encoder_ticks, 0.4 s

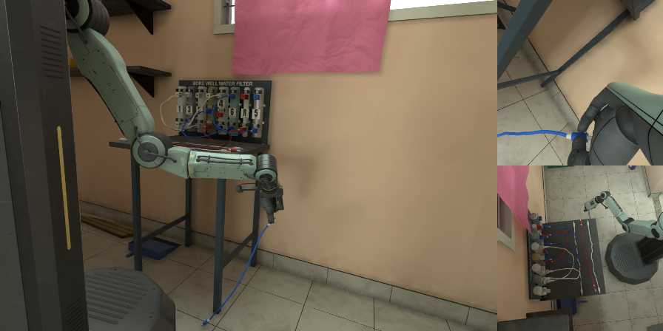R joints 75 23 67 38 -75 -92, 355 -528 498, 6 -22 -97, 99 13 4, 1, tips 23 41 129, 25 68 131, 8 53 79, -13 50 71. Torso joints 407. Base. Camera -565 -648 887, 95 23 -20, 24 -97 5
2897,2305,2811,2485,1200,1001,1,23,41,129,25,68,131,8,53,79,-13,50,71,407,0,0,2048

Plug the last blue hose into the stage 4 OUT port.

2897,2306,2805,2486,1205,997,0,23,44,128,25,65,129,8,54,79,-13,50,70,424,0,0,2048
